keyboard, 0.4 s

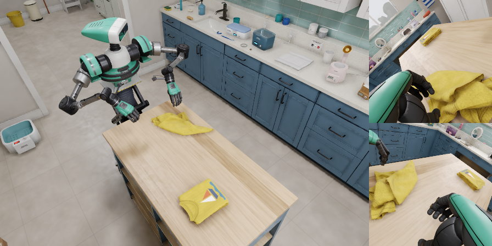R -369 1031 1150, 11 97 23, 89 1 -46, 50, tips 15 14 125, 21 79 125, 4 79 125, -13 80 121, -27 82 109. L -126 1078 1320, 4 99 -16, -36 16 92, 32, tips 16 -27 123, 21 -72 125, 4 -75 125, -13 -74 122, -28 -76 109. Base. Camera 1200, -3 69 72, 100 5 0

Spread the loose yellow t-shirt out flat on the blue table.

L> a10 f18 w7 k13 e2 l5 thumb -1 7 1 index 0 -1 0 middle 0 2 0
